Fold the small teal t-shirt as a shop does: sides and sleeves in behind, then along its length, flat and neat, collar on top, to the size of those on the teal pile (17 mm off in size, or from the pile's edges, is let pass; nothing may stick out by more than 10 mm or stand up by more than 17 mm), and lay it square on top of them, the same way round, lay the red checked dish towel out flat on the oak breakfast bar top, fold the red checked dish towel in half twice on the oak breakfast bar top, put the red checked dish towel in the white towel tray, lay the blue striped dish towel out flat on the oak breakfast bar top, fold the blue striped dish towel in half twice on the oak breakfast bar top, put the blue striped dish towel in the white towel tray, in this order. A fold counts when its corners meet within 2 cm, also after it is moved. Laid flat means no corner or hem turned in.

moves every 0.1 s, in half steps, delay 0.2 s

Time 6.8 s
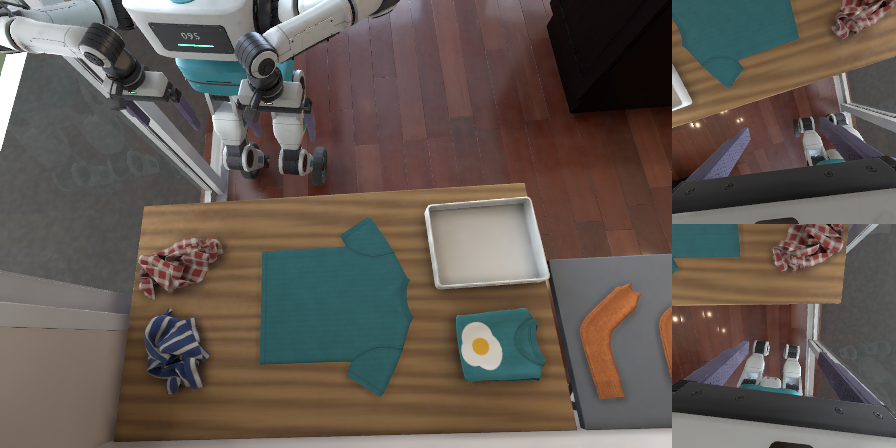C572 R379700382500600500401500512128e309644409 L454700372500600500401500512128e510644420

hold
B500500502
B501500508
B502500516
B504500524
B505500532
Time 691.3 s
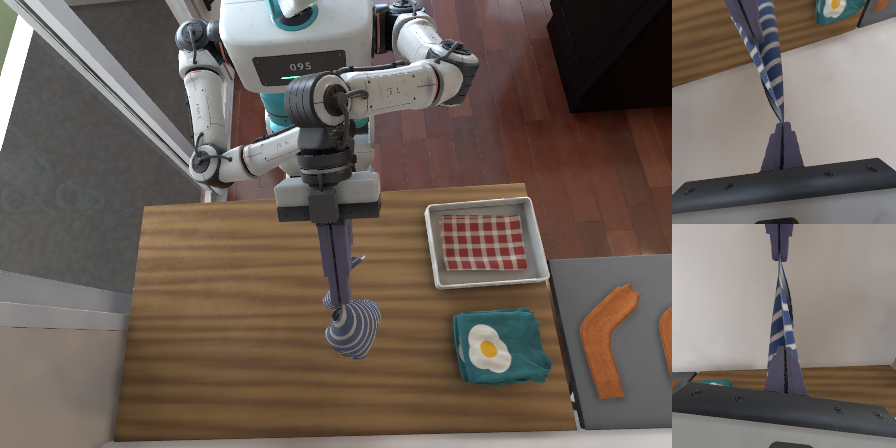C572 R492670280504527404402518501002e420679340 L493632262507561421599486498002e538631355

hold
hold
L505474495
hold
hold
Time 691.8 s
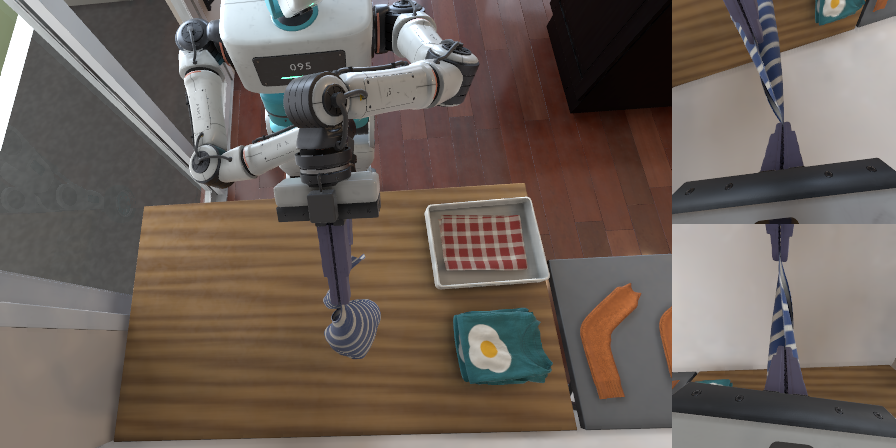C572 R492670280504527404402518501002e420679340 L493632262507560421599486498002e538631355

R500526508
hold
hold
hold
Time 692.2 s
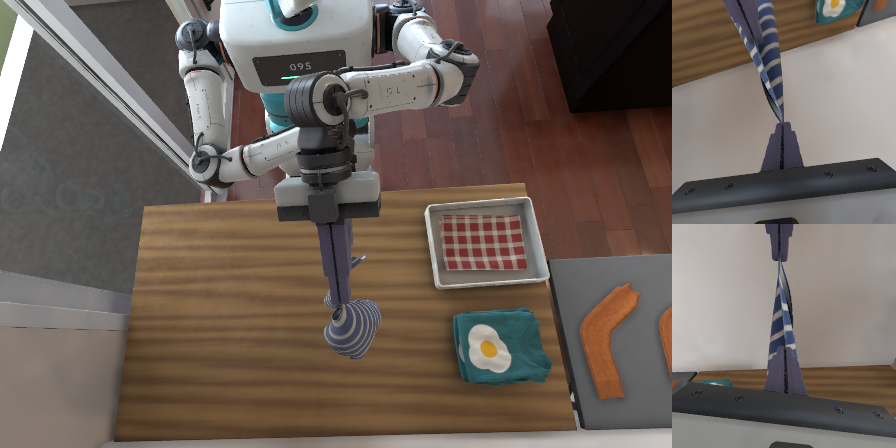C572 R492670280504527404402518501002e419679340 L493632262507560421599486498002e538631355

R501538514
R502550518511498502500
R500558520511498504500e492520502
R500554520e492518502
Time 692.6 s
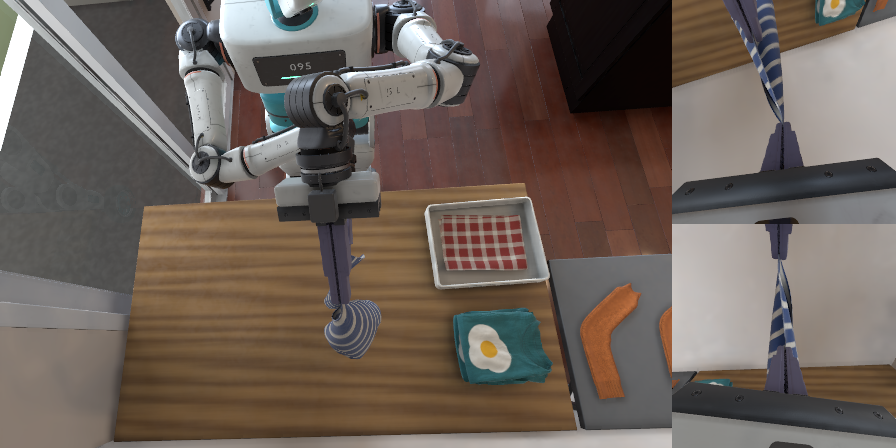C572 R492672281504528404402518501002e419680340 L493632262507560421599486498002e538631355

R500556520511498502500
R500558520
R500556520511498502500
R501556522
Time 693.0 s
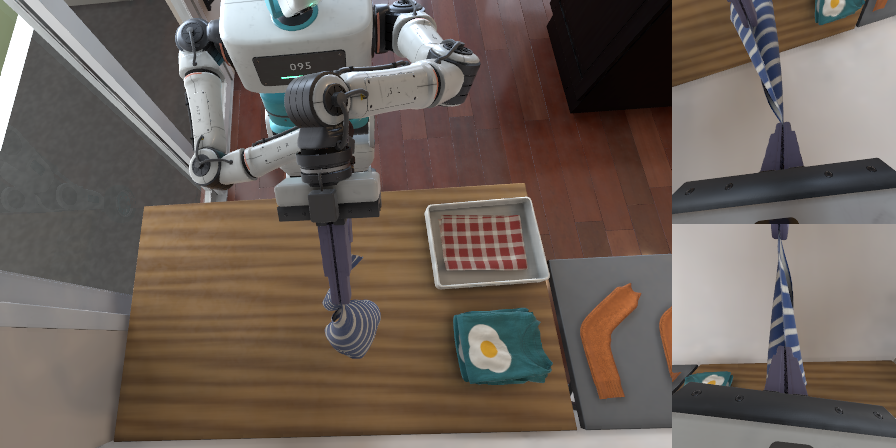C572 R492679284505529404402517500002e417684340 L493632262507560421599486498002e538631355

R500556520511498504500
R500556520513498503500
R501558522
R500556520
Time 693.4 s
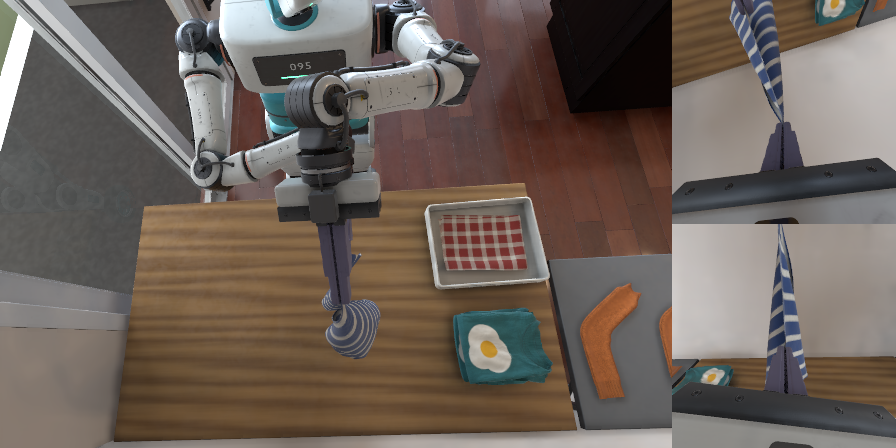C572 R492685286506530405401517499002e417687341 L493632262507560421599486498002e538631355

R500558520511498502500
R498558521e493518504
R498556521513498503500
R501556522
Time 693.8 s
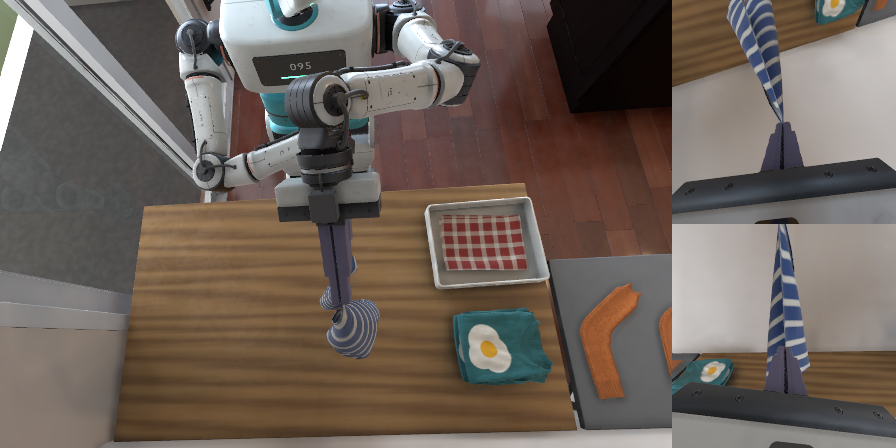C572 R492691289507531405402518498002e416691342 L493632262507560421599486498002e538631355

R501558522511498504500
R501556522511498504500
R500548518513498503500
R500530510
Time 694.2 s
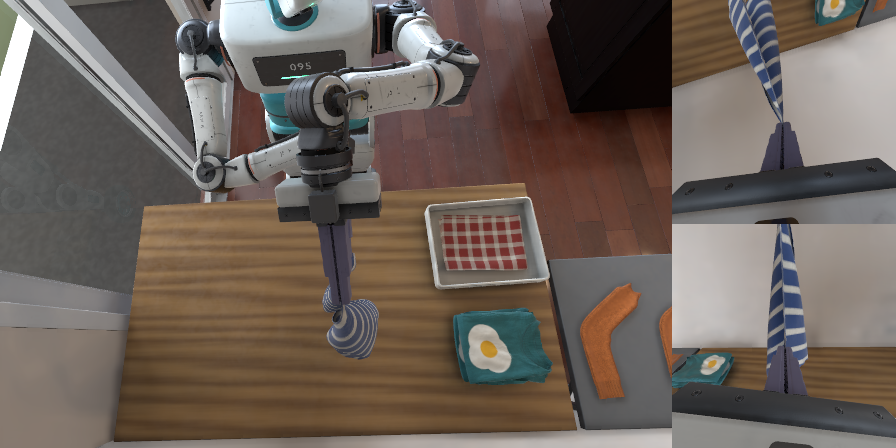C572 R492699292508533406401516498002e415694343 L493632262507560420599486498002e538631355

hold
hold
hold
hold
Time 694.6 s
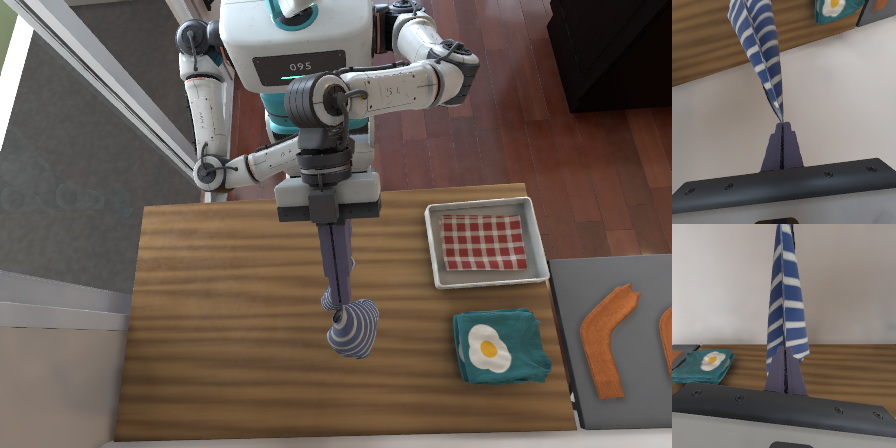C572 R492699292508534406401517497002e414694343 L493632262507560421599486498002e538631355

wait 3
R500524508
R501512504
R502500498
R501492494
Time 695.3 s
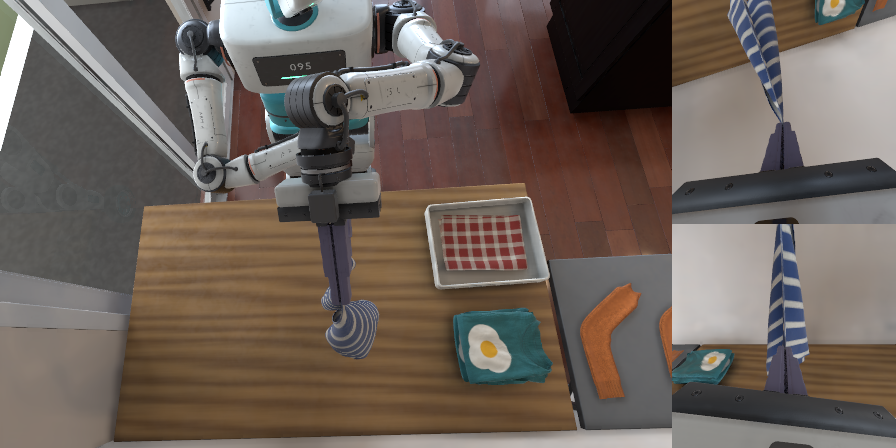C572 R492699292508534406401517497002e414694343 L493632262507560420599486498002e538631355

R501486494
R502492498 L500486498496500501500
L500492498
hold
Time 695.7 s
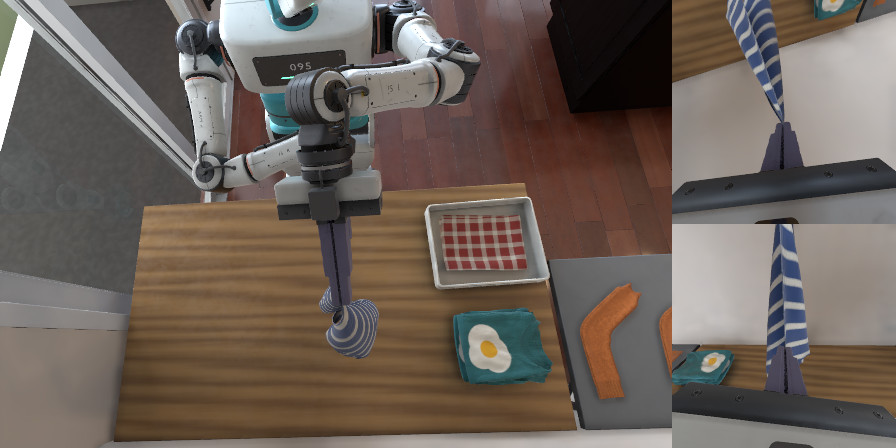C572 R492695290508537407401516498002e415692342 L493629261507558419599486499002e538631356

hold
hold
hold
hold
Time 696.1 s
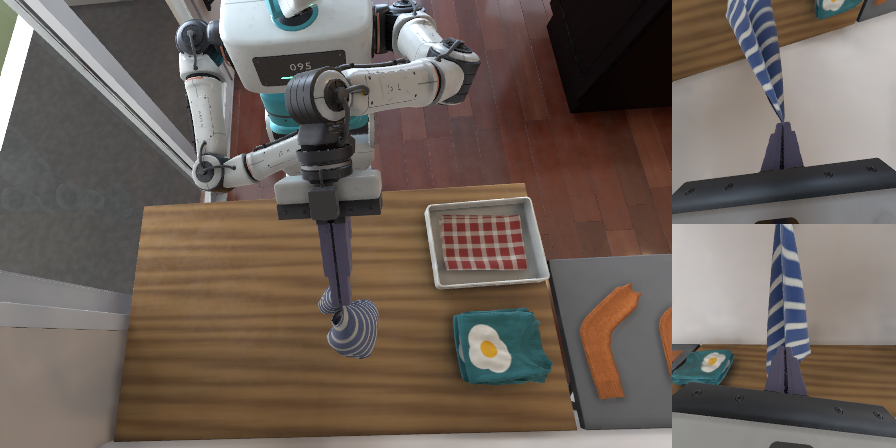C572 R492695290508537407401516498002e415692342 L493629261507558419599486499002e538631356

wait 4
R493504497501498506500 L505494497497498505500
R484500493499496513500 L511492493496496511500
R477498491499494515500e472484494 L514492491497494515500e513498503
R473498490500494516500e468480493 L516492488498494517500
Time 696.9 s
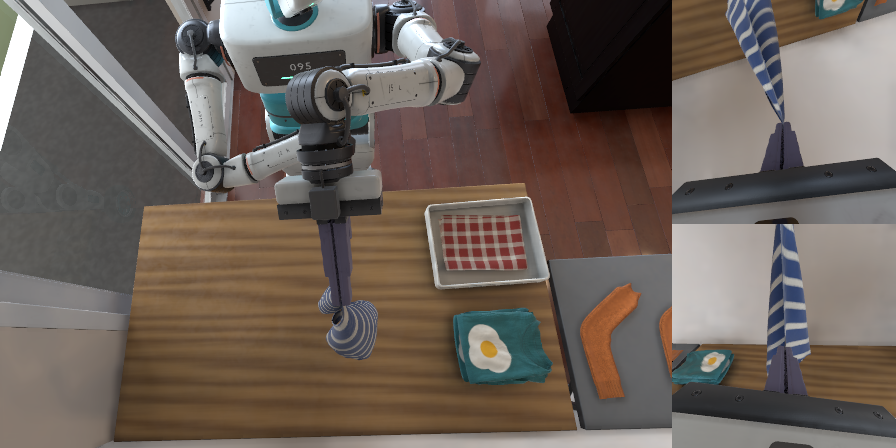C572 R491694290508537407401513497002e413691342 L494629261507557418599489500002e539631356

R471496488498494519500 L518492490496494517500
R470496486498492521500 L518494490496492519500
R468494485499492523500 L520494487497492521500
R465490483499492523500 L520494487495492524500
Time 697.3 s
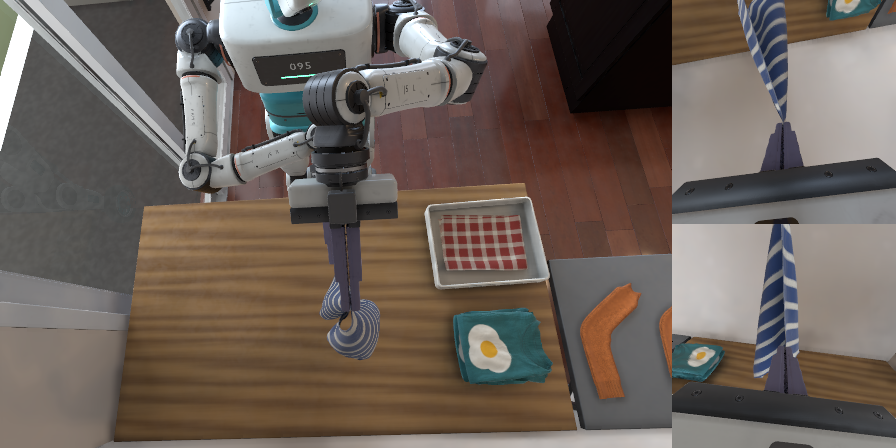C572 R485692287508535407400500492002e406687340 L497628259503557418600502505002e542631356

R463488482497492525500 L522494489495490524500
R463488480498492527500 L524496488495490524500
R460484478498492527500 L522498489495490526500
R460484478498490527500 L524500488496490528500
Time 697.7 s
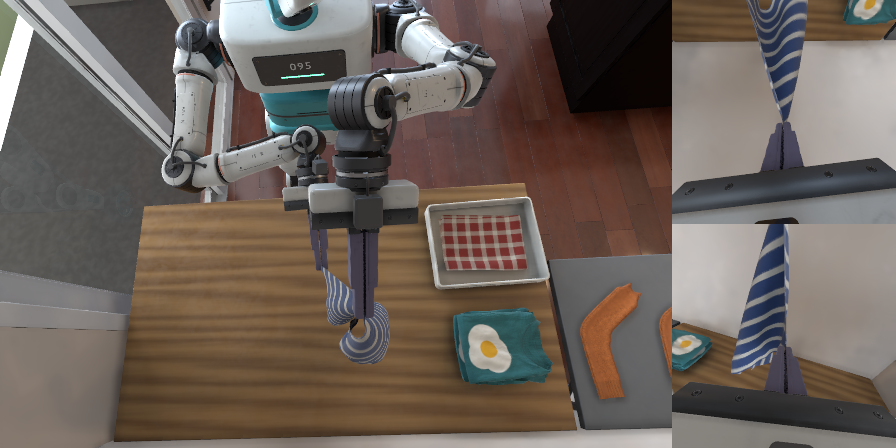C572 R478690283508534406402485487002e400683340 L501627257499556417598517510002e545633355

R460480476496490528500 L522500489494490528500
R459478474496492530500e460466505 L524502488494488528500
R459476474496492530500e462464506 L523504491496488528500
R459474472496490530500e461464509 L523508491496490528500
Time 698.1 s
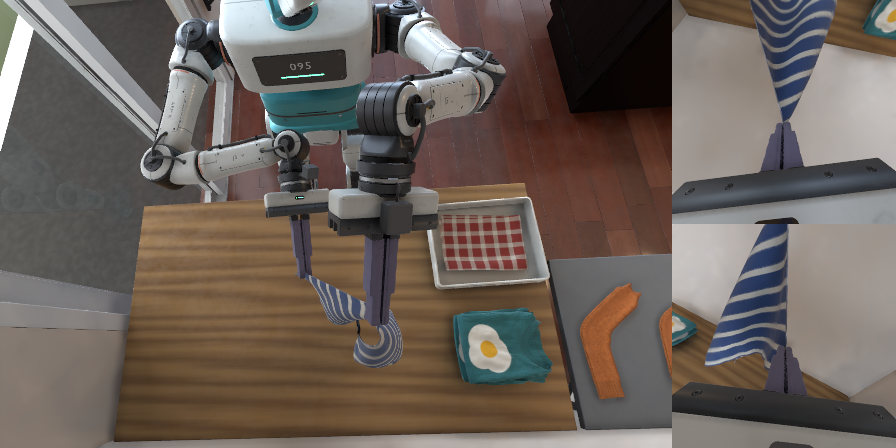C572 R470685278508532406408465480002e391678340 L506627254494552415592537516002e551637355

R460474470496490530500 L521508491496490528500
R460470470496490530500 L521510491496488530500
R462468469497490531500 L521510491494488530500
R462468469497492531500 L519512492494488530500
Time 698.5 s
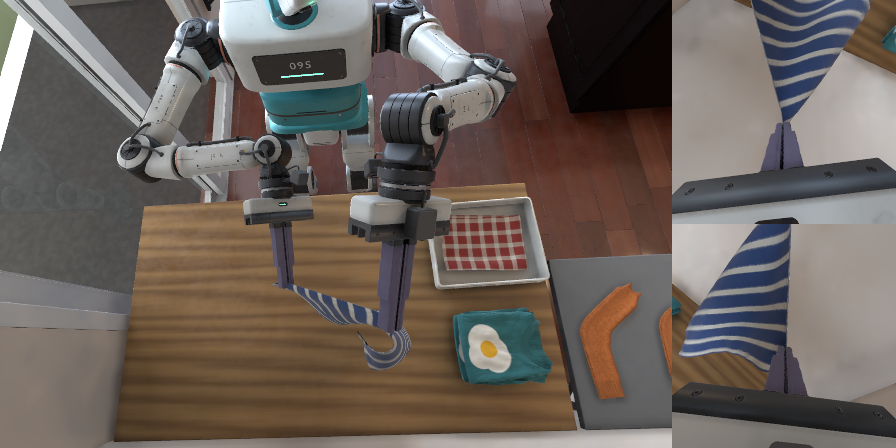C572 R462678272508531405420445476002e383670342 L510629252490548413580556521002e557642355

R464466469496492530500 L517514492496488530500
R466464469496490530500 L515516493496488530500
R468464468494490530500 L513516493496488530500
R468462468494492528500 L511518493496488528500
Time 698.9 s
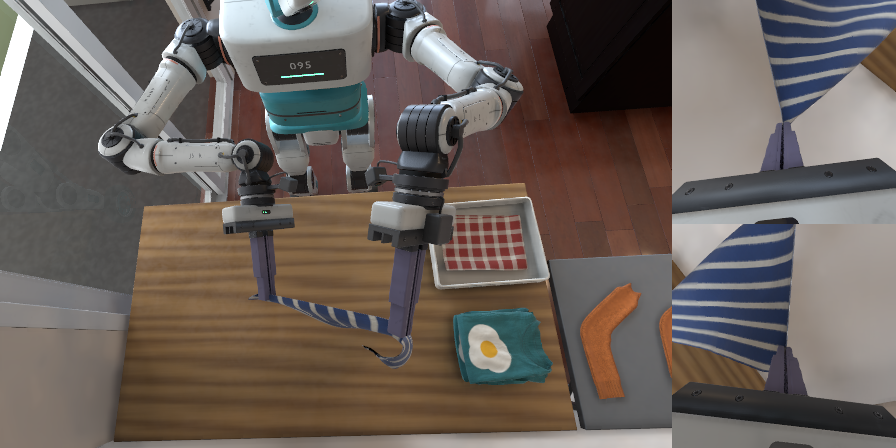C572 R455671266508530405436428472002e377664345 L513631251487543411564573525002e562648355

R473462469496492528500 L511518493496490528500
R473462469496492528500 L509518496498490527500
R475462469496492528500 L507520496497490525500
R477464470495492526500e492470510 L505520495497490525500e512520506
